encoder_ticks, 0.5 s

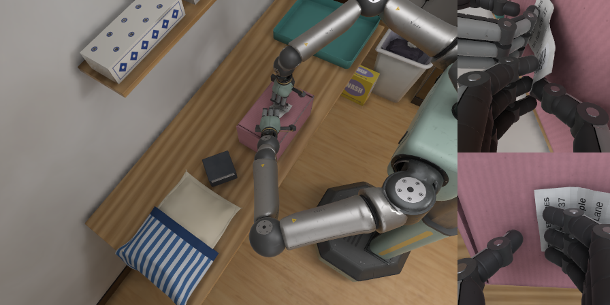R joints 110 5 -125 81 -66 21 75, 585 -63 173, 3 -11 -99, 2 99 -11, 20, tips 0 -20 145, 23 18 147, 0 18 146, -23 18 147. L joints 82 53 -107 112 -9 -4 77, 582 42 193, 43 -76 -50, -24 43 -87, 0, tips 0 6 144, 23 -5 146, 0 -7 147, -23 -2 145. Torso joints 754. Base. Camera 219 620 1276, 34 -29 -90, -81 -58 -12
3302,2103,626,2973,1298,2290,2905,20,0,-20,145,23,18,147,0,18,146,-23,18,147,2987,2653,826,3324,1942,2005,2926,0,0,6,144,23,-5,146,0,-7,147,-23,-2,145,754,0,0,2048

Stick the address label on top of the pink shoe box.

3288,2103,622,2969,1305,2280,2904,21,0,-21,145,23,18,147,0,18,146,-23,18,147,2986,2652,826,3322,1942,2006,2926,0,0,0,142,23,-3,145,0,3,142,-23,-2,145,754,0,0,2048
